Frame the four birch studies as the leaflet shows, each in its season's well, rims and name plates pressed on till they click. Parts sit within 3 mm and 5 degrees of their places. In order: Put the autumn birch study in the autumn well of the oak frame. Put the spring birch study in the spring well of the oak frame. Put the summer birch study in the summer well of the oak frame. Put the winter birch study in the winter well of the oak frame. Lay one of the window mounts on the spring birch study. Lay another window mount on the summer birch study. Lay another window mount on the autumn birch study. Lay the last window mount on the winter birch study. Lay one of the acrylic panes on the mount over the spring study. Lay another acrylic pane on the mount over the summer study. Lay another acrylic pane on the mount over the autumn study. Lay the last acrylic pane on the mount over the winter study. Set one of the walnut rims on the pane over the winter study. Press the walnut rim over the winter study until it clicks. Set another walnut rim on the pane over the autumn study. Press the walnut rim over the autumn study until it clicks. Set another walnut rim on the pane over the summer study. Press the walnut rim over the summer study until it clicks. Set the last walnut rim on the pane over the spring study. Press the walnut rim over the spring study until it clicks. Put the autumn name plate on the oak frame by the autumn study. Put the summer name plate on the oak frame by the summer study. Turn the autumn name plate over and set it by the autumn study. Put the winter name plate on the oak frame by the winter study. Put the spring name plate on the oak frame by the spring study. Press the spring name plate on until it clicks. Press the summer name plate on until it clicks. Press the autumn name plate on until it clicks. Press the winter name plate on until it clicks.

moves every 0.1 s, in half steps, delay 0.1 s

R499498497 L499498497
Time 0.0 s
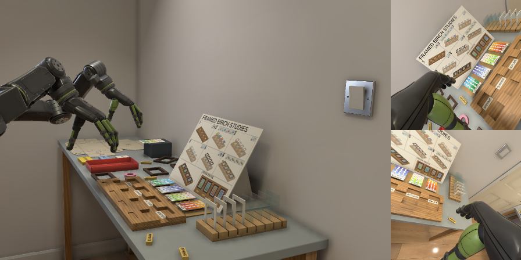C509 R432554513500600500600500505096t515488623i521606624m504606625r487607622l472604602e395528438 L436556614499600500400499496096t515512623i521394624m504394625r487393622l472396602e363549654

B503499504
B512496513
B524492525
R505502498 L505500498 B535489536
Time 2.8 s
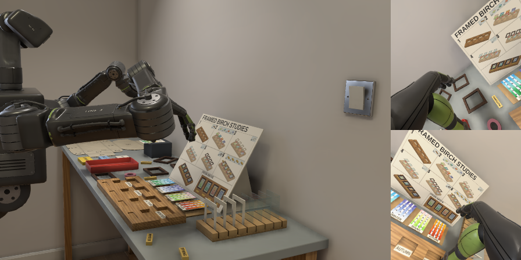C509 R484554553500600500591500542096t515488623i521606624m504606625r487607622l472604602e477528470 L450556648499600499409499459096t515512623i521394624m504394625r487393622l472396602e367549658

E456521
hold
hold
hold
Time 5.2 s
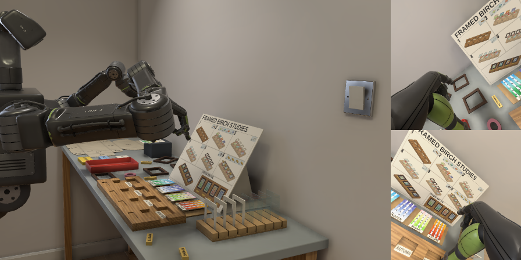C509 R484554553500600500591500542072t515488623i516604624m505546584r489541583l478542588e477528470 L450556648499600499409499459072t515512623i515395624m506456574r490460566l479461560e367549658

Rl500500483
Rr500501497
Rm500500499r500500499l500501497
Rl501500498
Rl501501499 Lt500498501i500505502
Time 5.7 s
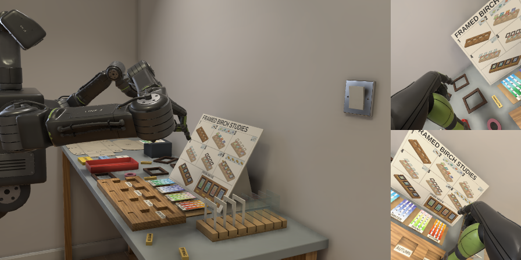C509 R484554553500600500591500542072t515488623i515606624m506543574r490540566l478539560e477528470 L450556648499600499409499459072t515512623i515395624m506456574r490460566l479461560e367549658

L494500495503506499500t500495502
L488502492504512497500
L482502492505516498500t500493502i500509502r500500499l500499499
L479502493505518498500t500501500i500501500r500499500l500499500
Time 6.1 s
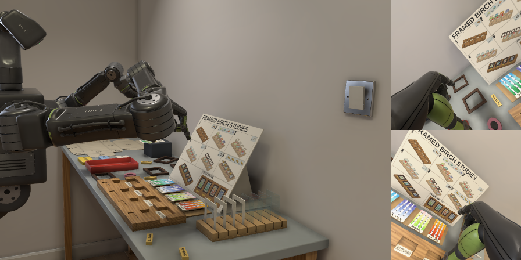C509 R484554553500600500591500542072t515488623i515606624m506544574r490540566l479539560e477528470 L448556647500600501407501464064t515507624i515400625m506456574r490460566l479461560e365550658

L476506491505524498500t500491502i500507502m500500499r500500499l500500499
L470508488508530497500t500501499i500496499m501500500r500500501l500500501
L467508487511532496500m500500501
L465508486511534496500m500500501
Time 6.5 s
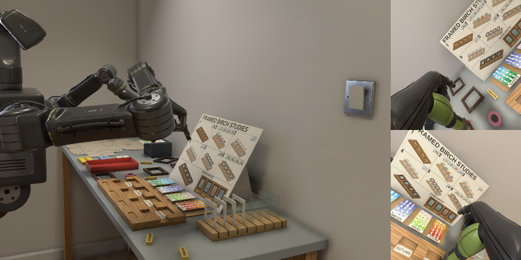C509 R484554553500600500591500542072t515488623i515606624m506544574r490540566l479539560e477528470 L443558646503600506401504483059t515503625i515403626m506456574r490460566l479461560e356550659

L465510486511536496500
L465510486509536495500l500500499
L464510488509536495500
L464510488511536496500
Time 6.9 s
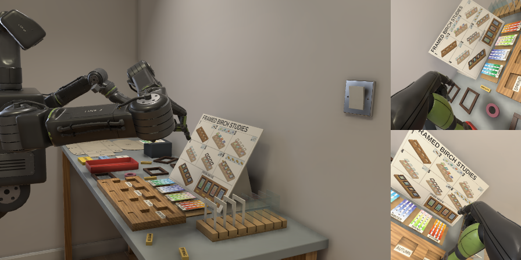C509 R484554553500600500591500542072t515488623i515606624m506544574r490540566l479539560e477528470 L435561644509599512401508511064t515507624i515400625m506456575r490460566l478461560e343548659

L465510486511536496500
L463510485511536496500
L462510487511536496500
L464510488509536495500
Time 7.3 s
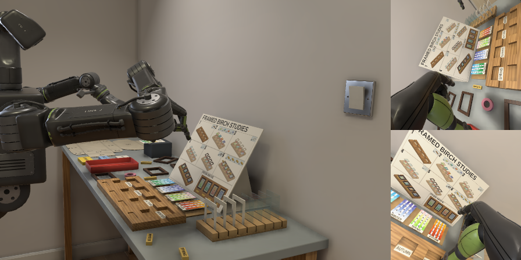C509 R484554553500600500591500542072t515488623i515606624m506544574r490540566l479539560e477528470 L427564641516597517408509538064t515507624i515400625m506456575r490460566l478461559e329541656

L464512488509536495500
L464512488511536496500
L464510488511536496500
L464510488511536496500
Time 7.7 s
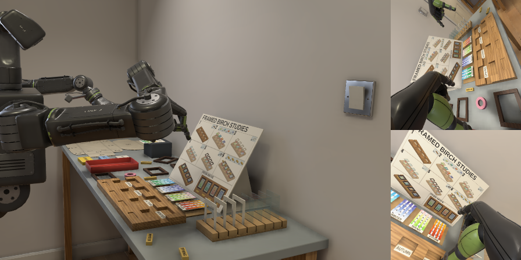C509 R484554553500600500591500542072t515488623i515606624m506544574r490540566l479539560e477528470 L420567639524595518422508562064t515507624i515400625m506456575r490460566l478461559e317529651

L464512488511536496500
L462512487511536496500
L464510488511536496500
L466510488511534496500
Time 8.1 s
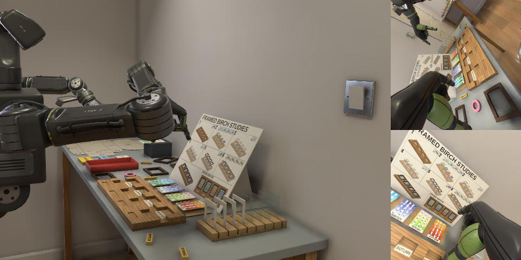C509 R484554553500600500591500542072t515488623i515606624m506544574r490540566l479539560e477528470 L412569637533593517442506581064t515507624i515400625m506456575r490460566l478461559e311525646

L473510492510528498500
L477508492507524499500
L482504492505520498500
L484504492505516498500
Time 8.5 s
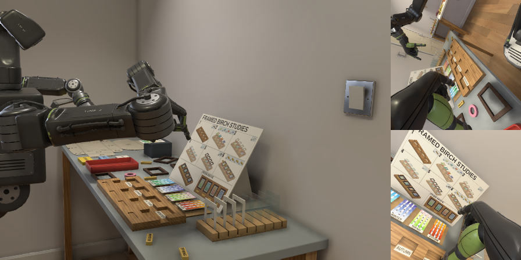C509 R484554553500600500591500542072t515488623i515606624m506544574r490540566l479539560e477528470 L407571635539591515460502592064t515507624i515400625m506456575r490460566l478461559e308524644

L487502494504512500500
hold
hold
hold
hold
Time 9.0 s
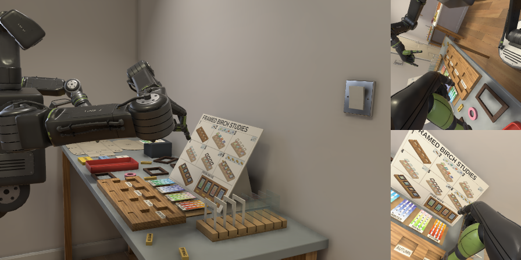C509 R484554553500600500591500542072t515488623i515606624m506544574r490540566l479539560e477528470 L405572635540590514467500594064t515507624i515400625m506456575r490460566l478461559e307524643

hold
hold
L500496496
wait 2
L499498497
R499500497
R496502498501500503500
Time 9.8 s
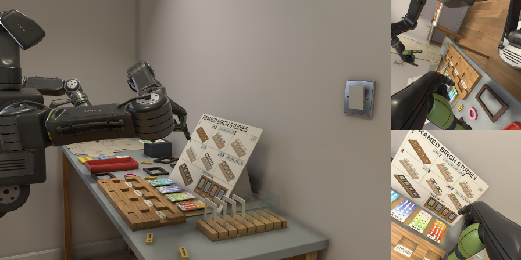C509 R484554553500600500591500542072t515488623i515606624m506544574r490540566l479539560e477528470 L405572634540591514467500594064t515507624i515400625m506456575r490460566l478461559e307524643

R491506500503500508500
R486510502507498514500e499504493
R480514504509498519500e499504488
R473514505511500523500e499506488
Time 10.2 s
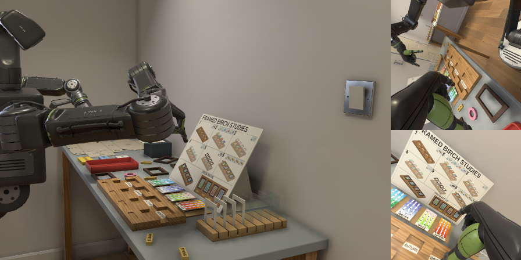C509 R481556554493600503590505543072t515488623i515606624m506544574r490540566l479539560e477529469 L405572634540591514466500594064t515507624i515400625m506456575r490460566l478461559e307524643

R466516506513500528500e499510488
R458518509513500535500e500512487
R453514511516502541500e499514484
R447510510518506546500e498516481
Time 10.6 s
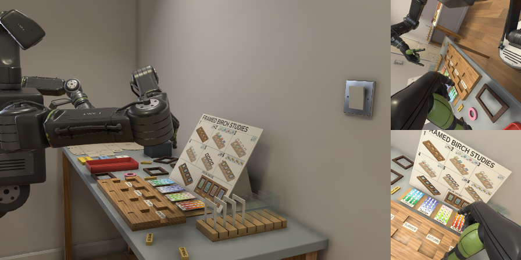C509 R472560557470594513587522544072t515488623i515606624m506544574r490540566l479539560e477531466 L405572634540591514467500594064t515507624i515400625m506456575r490460566l478461559e307524643

R443504509520508551500e497520479
R442494511520510556500e496516476
R441484512522512561500e495520473
R443474513522516567500e494520475
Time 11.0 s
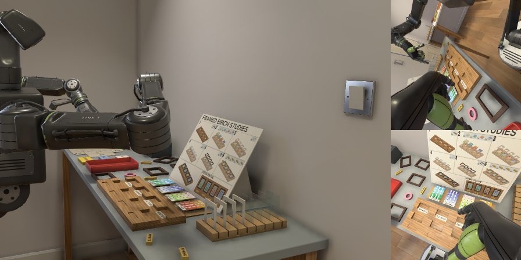C509 R458559560437573529576548544072t515488623i515606624m506544574r490540566l479539560e476534462 L405572634540591514467500594064t515507624i515400625m506456575r490460566l478461559e307524643

R448462511522520572500e494522471
R459450512522524576500e492520470
R473440512521528583500e489520471
R490432511517532587500e489522471
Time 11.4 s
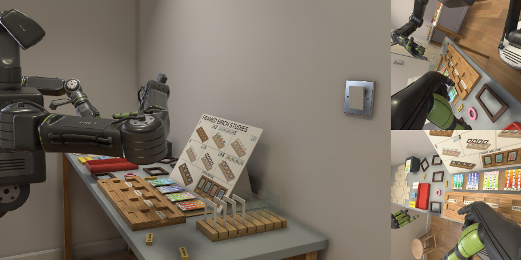C509 R447549564416523549547576544072t515488623i515606624m506544574r490540566l479539560e474539456 L405572634540591514467500594064t515507624i515400625m506456575r490460566l478461559e307523643

R512424508515534591500e488520470
R533426504514536597500e486520469
R557430500512540598500e483520466
R579444495508542601500e482520467
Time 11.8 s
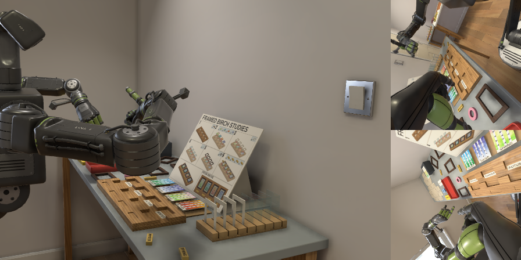C509 R452530567438462569499588547072t515488623i515606624m506544574r490540566l479539560e472543449 L405572634540591514466500594064t515507624i515400625m506456575r490460566l478461559e307524643

R598458488507544603500e480516462
R613482480505544604500e479518464
R622502471503544607500e477516463
R628526462502546609500e477514465
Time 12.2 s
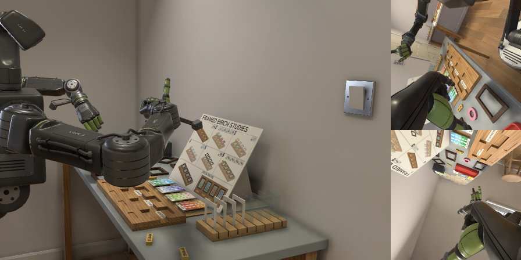C509 R477522565507436577453566559072t515488623i515606624m506544574r490540566l479539560e467546441 L405572634540591514467500594064t515507624i515400625m506456575r490460566l478461559e307524643

R626554453500546608500e476514467
R615576443499546606500
R599596434498544605500
R578612426496544604500e475504468
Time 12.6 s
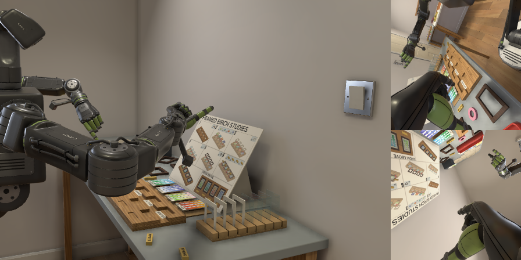C509 R506536553573471562441519578072t515488623i515606624m506544574r490540566l479539560e462549434 L405572634540591514467500594064t515507624i515400625m506456575r490460566l478461559e307523643

R556622422495544601500e476504471
R535624426492542593500e480504477
R525608441482538571500e494506495
R518588466467524547500e512512517
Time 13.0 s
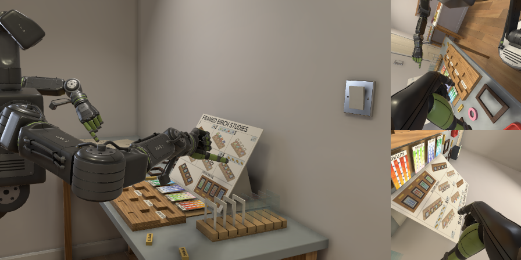C509 R518566536587535535467488594072t515488623i515606624m506544574r490540566l479539560e457549428 L405572634540590514466500594064t515507624i515400625m506456575r490460566l478461559e307524643

R509570486463510536500e523514531
R494552493470504541500e523512531
R483538494478504547500e521508530
R470528497484502548500e520506529
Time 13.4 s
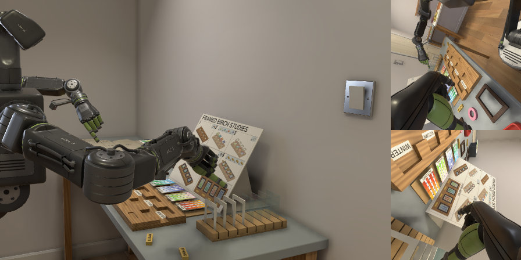C509 R519581532573567516476502597072t515488623i515606624m506544574r490540566l479539560e460552432 L405572634540591514466500594064t515507624i515400625m506456575r490460566l478461559e307524643

R461522499485498546500e517506525
R455514501486494544500e517504525
R455506501488490541500e515504525
R455498501490488535500e512504521
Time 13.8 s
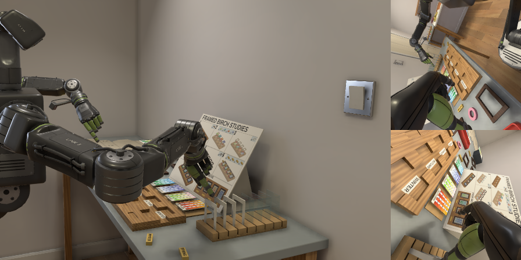C509 R509587532545589509472504596072t515488623i515606624m506544574r490540566l479539560e464553438 L405572634540591514467500594064t515507624i515400625m506456575r490460566l478461559e307524643

R455494501492488532500
R458492500494488528500
R462490500495486524500
R470488499497488521500
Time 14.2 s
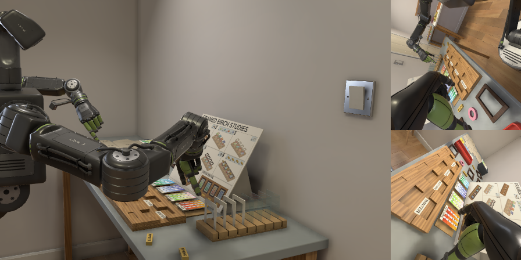C509 R499586532523597507462502593072t515488623i515606624m506544574r490540566l479539560e467554442 L405572634540591514467500594064t515507624i515400625m506456575r490460566l478461559e307524643

R476490500499490517500
R483492499499494511500
R488494497499496506500
R495496497
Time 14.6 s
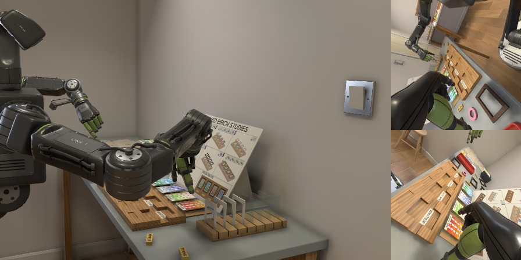C509 R493584532512599507456499590072t515488623i515606624m506544574r490540566l479539560e468554444 L405572634540591514467500594064t515507624i515400625m506456575r490460566l478461559e307524643

R498498499
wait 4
R499498497
hold
hold
R504506506498500504500t500504501i500496501
R508516517497500505500t500512501i500489501
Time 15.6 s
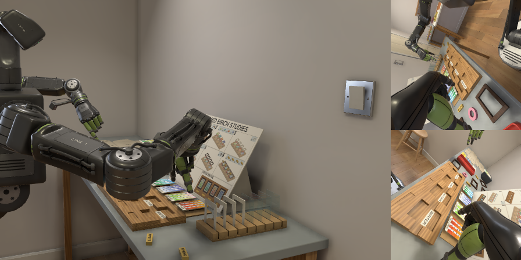C509 R493584532511599507455499590072t515488623i515606624m506544574r490540566l479539560e468554444 L405572634540591514467500594064t515507624i515400625m506456575r490460566l478461559e307524643

R512526530497500507500t500508501i500492501
R518534537496502509500t500506500i500494500
R521540545496502509500i500497500
R522544552496502509500t500513501i500486501m500500499r500500498l500500499
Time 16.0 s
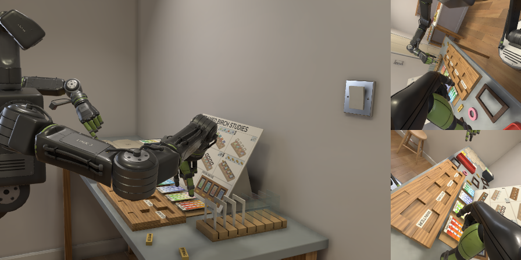C509 R495590538506600505456498590057t515498624i516596625m506544574r490540566l479539560e471556452 L405572634540591514466500594064t515507624i515400625m506456575r490460566l478461559e307524643

R520540551497502507500t500502500i500497500m500500501r500500499l500499500
R517532543498500504500i500502500m500500501
R513520533499500502500r500500501
R511514525
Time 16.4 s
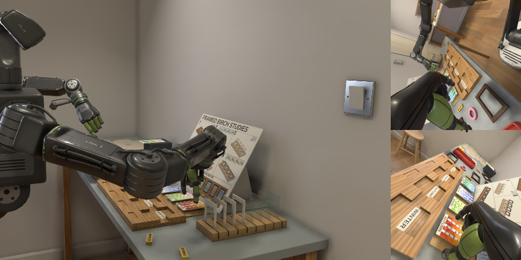C509 R500599549500600502457498590049t515502625i515590626m506543575r490540565l479539560e474560465 L405572634540591514466500594064t515507624i515400625m506456575r490460566l478461559e307524643

R506506511m500500499l500501500
hold
hold
hold
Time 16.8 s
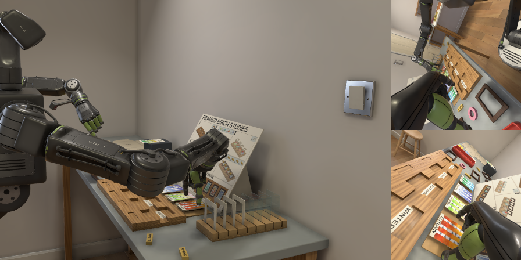C509 R502601553499600502457498590052t515501624i515593626m506544574r490540566l479539560e475561470 L405572634540591514467500594064t515507624i515400625m506456575r490460566l478461559e307524643

hold
hold
R499496497
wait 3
R499506502
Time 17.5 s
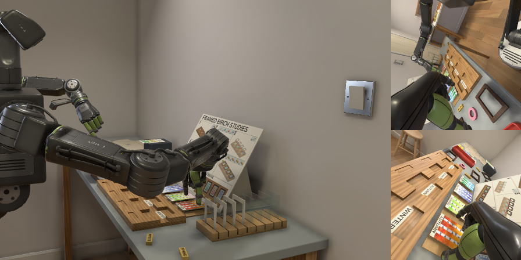C509 R501600552499600502457498590052t515501624i515593626m506544574r490540566l478539560e475561469 L405572634540591514467500594064t515507624i515400625m506456575r490460566l478461559e307524643

R498514508501500498500
R498520510
R499524506
R499524502
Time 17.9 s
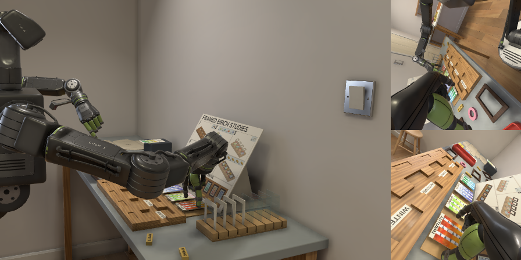C509 R501604554500600502457498590052t515501624i515593626m506544574r490540566l478539560e474562471 L405572634540591514467500594064t515507624i515400625m506456575r490460566l478461559e307524643

R498518499
R499508497
hold
hold
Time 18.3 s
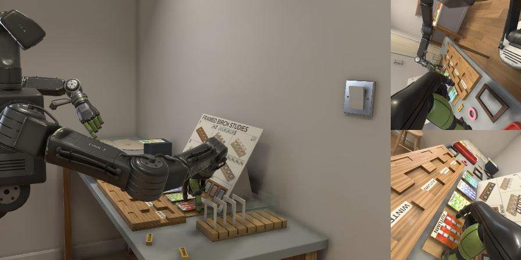C509 R501608554500600502457498590052t515501624i515593626m506544574r490540566l478539560e474564471 L405572634540591514467500594064t515507624i515400625m506456575r490460566l478461559e307524643

Rt500506500i500494500
Rt500502500i500498500
Rt500505500i500496500m500500498r500500498l500500498
Rt500505500i500495500m500500501r500501500l501500500
Ri500496500m500500501r500500501
Rt500505500i500495500r500500501l500500501
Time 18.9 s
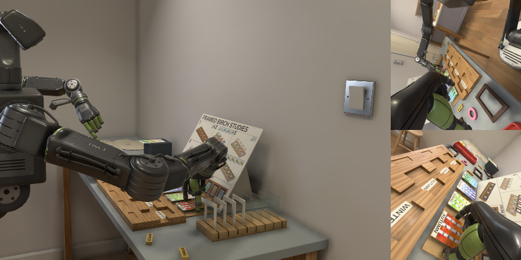C509 R501608554500600502457498590044t515506624i516587626m506544573r490540565l479539559e474564471 L405572634540591514467500594064t515507624i515400625m506456575r490460566l478461559e307524643

Rt500501500i500499500
Rt500504500i500496500m500500498r500500498l500500498
Rm500500497r500500497
Ri500495500m500500497r500500497l501500497
Rt500504500m500500497r500500497
Rm500500497l500500498
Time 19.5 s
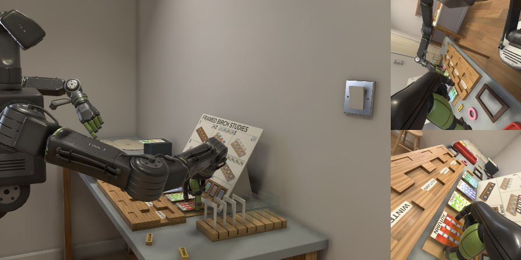C509 R501608554500600502457498590040t515509624i515584626m506544571r490540563l479539557e474564471 L405572634540591514467500594064t515507624i515400625m506456575r490460566l478461559e307524643

Rr500501498l500501498
R500496500
R500484500
R496470498
R478464499501500498500
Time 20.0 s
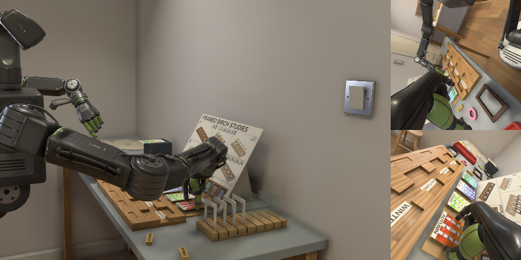C509 R502606555500600502457498590040t515509624i515584626m506544569r490541561l479540555e474563471 L405572634540591514467500594064t515507624i515400625m506456575r490460566l478461559e307524643

R456466499502500496500
R431478501500500496500
R413488502499500493500e494498466
R403492504499500493500e495496469
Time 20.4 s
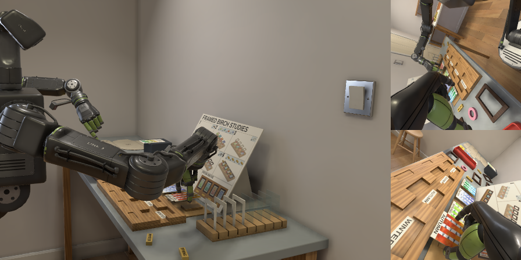C509 R493600555502600502457499590040t515509624i515584626m506544569r490541561l479540555e474562467 L405572634540591514467500594064t515507624i515400625m506456575r490460566l478461559e307524643

R405494504501500494500
R416500505500500496500
R433506506
R453514507500500500500
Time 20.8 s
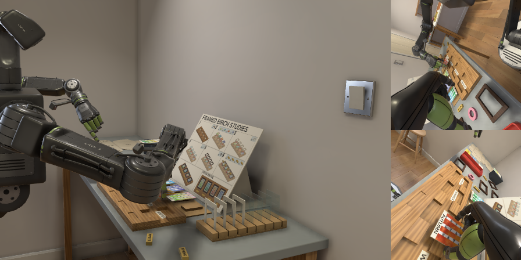C509 R473599557508600502457502590040t515509624i515584626m506544569r490541561l479540555e473562462 L405572634540591514467500594064t515507624i515400625m506456575r490460566l478461559e307524643

R471516506
R486510502
hold
hold
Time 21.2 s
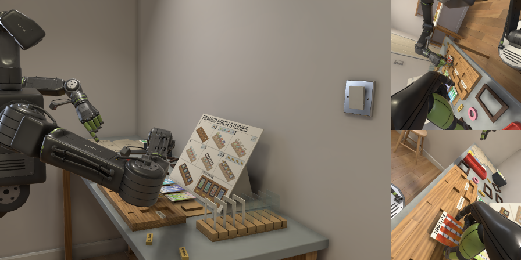C509 R466602558508600502457502590040t515509624i515584626m506544569r490541561l479540555e472564463 L405572634540591514467500594064t515507624i515400625m506456575r490460566l478461559e307524643

hold
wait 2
R503500499
hold
hold
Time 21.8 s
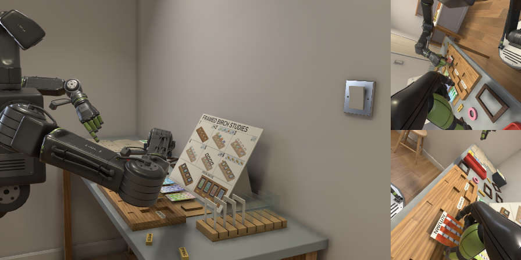C509 R466603558508600502457502590040t515509624i515584626m506544569r490541561l479540555e472564463 L405572634540591514467500594064t515507624i515400625m506456575r490460566l478461559e307524643

hold
R492504498
R487508499501500498500
R487508499
R491506500
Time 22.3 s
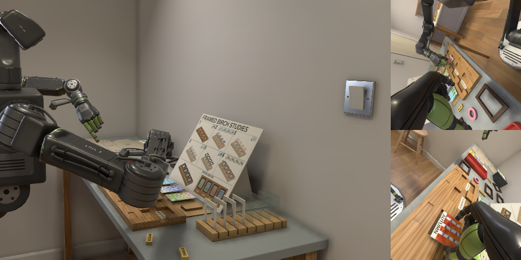C509 R464604558508600502457502590040t515509624i515584626m506544569r490541561l479540555e472565463 L405572634540591514467500594064t515507624i515400625m506456575r490460566l478461559e307524643

R496504500
R496502498
R496504498504500497500
R497504496504498495500
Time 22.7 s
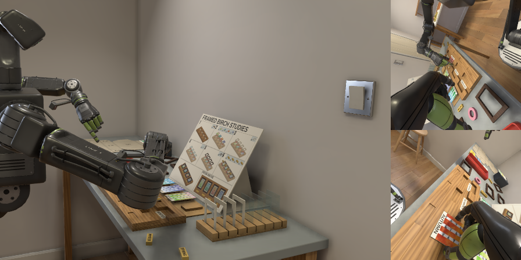C509 R463605559509600502457502590040t515509624i515584626m506544569r490541561l479540555e472566463 L405572634540591514467500594064t515507624i515400625m506456575r490460566l478461559e307524643

R500502496504498497500
R499500497503500499500t500503500i500497500
Rt500501500i500499500
Rt500499500i500501500
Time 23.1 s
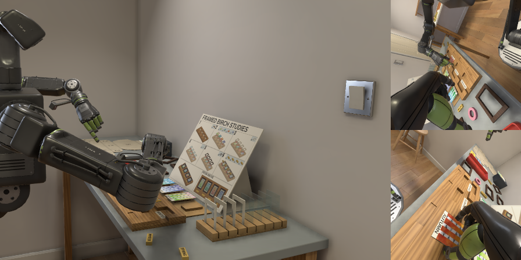C509 R463606559511599504457501590040t515509624i515584626m506544569r490541561l479540555e471566461 L405572634540591514467500594064t515507624i515400625m506456575r490460566l478461559e307524643

Rt500497500i500503500
Rt500496500i500504500
hold
Ri500502500m500500502r500500502l500500502
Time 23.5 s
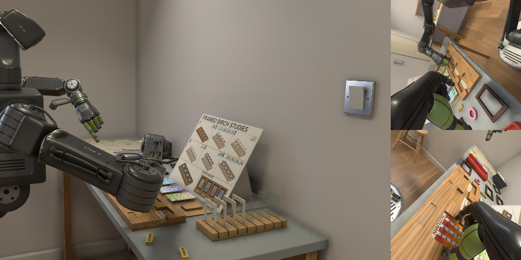C509 R463606559511599505457501590046t515505624i515588626m506544569r490541561l479540555e471566461 L405572634540591514467500594064t515507624i515400625m506456575r490460566l478461559e307524643

Ri500501500m500500504
Ri500501500m500500504
Rm500500503r500500502l500500502
hold
Rm500500501r500500502
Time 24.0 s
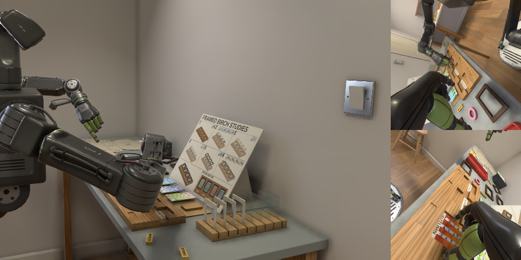C509 R463606559511599504457501590048t515504624i515589626m506543573r490541564l478540558e471566461 L405572634540591514467500594064t515507624i515400625m506456575r490460566l478461559e307524643

Rr500500502l500499501
R501498498
R501486498
R503472499t500497500i500503500l501499501
R513464506499500502500
R529464513500500504500
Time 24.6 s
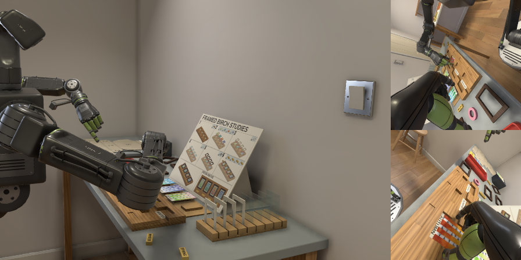C509 R463603559511599504457501590048t515503624i515590626m506543574r490541566l478539559e471565462 L405572634540591514467500594064t515507624i515400625m506456575r490460566l478461559e307524643

R552476526499500506500
R571486537498500510500
R577496543498500510500
R577500543498500508500
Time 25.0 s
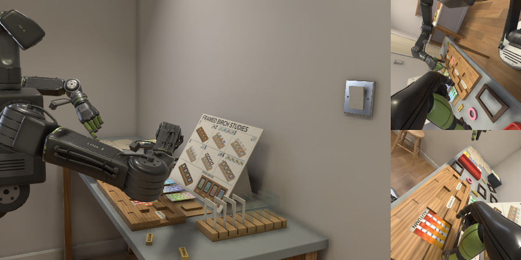C509 R473598564506600503457499590052t515501624i515592626m506543574r490541566l479539560e474563469 L405572634540591514466500594064t515507624i515400625m506456575r490460566l478461559e307524643

R567504536499500506500e507486556
R555506528e504490548
R542508519e500498538
R527508513500500500500e498500528
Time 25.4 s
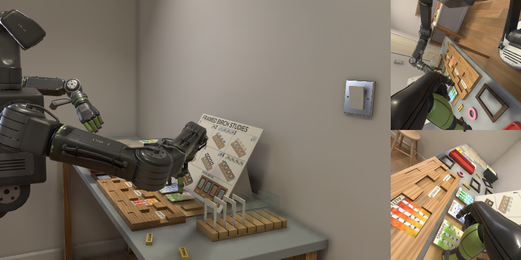C509 R488599573500600502457498590052t515501624i515592626m506543574r490541566l479539560e475561482 L405572635540591514466500594064t515507624i515400625m506456575r490460566l478461559e307524643

R513502506
R504500502
hold
R499498497
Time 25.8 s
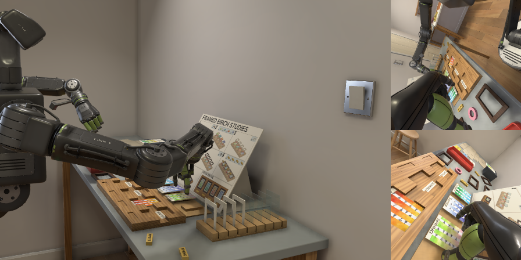C509 R492600575500600502457498590052t515501624i515592626m506543574r490541566l479539560e475561486 L405572634540591514467500594064t515507624i515400625m506456575r490460566l478461559e307524643

hold
hold
R499512497
R497528496502500501500
R497534496
